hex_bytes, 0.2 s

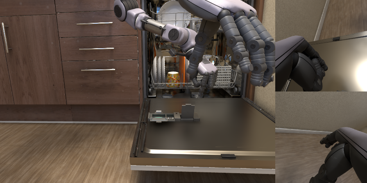R 133 57 335, 0 100 0, 66 0 -75, 96, tips 15 -12 123, 26 105 124, 5 106 125, -16 106 122, -40 102 103. L 233 212 787, -1 100 3, -51 -3 86, 0, tips 21 -44 81, 20 -47 125, 5 -43 75, -11 -40 66, -27 -38 59. Base. Camera 553, -1 25 97, 100 3 0

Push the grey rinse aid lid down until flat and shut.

80080080080080080000080080080080080080080080080080080080080080080086E8B09C97F77F889EFFF800800800800800800800800800800800800800800800800800800
